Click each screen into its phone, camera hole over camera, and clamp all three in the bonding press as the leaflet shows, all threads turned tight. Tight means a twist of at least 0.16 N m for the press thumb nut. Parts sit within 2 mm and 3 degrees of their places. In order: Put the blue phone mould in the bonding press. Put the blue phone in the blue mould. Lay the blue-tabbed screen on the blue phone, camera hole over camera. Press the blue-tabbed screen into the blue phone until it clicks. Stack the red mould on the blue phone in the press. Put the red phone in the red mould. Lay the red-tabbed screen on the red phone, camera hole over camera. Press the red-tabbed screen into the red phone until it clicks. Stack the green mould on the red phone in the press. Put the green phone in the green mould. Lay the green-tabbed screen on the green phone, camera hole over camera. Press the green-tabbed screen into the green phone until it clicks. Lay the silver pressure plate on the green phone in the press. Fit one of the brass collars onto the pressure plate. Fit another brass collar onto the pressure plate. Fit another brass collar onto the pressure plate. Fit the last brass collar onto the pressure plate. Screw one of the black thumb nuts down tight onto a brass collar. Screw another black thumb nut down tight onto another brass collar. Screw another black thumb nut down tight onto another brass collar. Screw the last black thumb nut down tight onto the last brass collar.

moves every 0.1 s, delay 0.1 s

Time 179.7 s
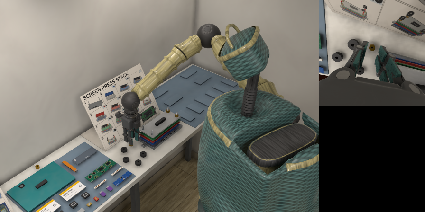C536 R470811612499600501565500576032e562699666

R500501500499500499500
hold
R500500500
hold
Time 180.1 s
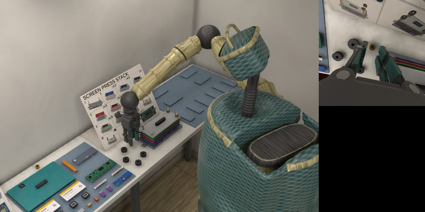C536 R470812612500600500565500576032e562700667

hold
hold
R498506501
R497511502
R497514502
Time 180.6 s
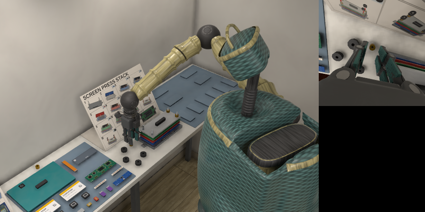C536 R469812612500600500565500576032e562700667

R498513501
R500511500
R500507500
R500503500
